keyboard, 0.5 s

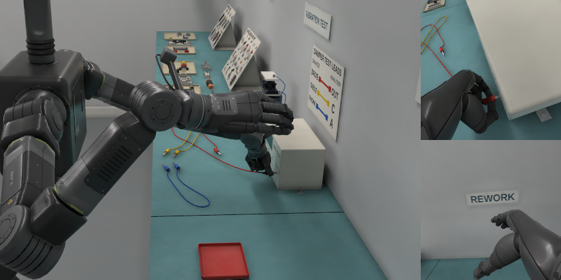R 92 339 937, 43 61 67, 89 -39 -22, 96, tips 15 -12 123, 21 106 124, 4 106 125, -13 107 122, -28 104 102. L 221 788 1646, 39 92 -10, 14 -16 -98, 1, tips 17 -35 106, 18 -57 108, 6 -45 63, -10 -43 56, -22 -42 51. Base. Camera 823, 1 37 93, 100 -2 0

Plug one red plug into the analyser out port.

R> a1 L> d7 r1 x1
